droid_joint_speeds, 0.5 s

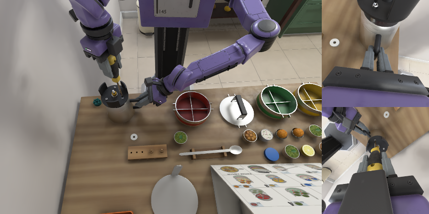R joints 151 17 27 80 2 -96 -11, 546 -205 290, 0 0 -100, 88 -47 0, 33. L joints 85 17 80 84 98 36 -36, 522 -150 62, 10 -76 -65, -99 -13 0, 14. Torso joints 702. Base. Camera 895 -59 674, -50 0 -87, -2 100 1

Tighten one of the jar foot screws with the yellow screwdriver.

[-0.27, 0.30, 0.51, 0.00, -0.35, -0.28, -1.59, 0.75, 0.00, 0.00, 0.00, 0.00, 0.00, 0.00, 0.00, 1.00, 0.000, 0.000, 0.000, 0.000]
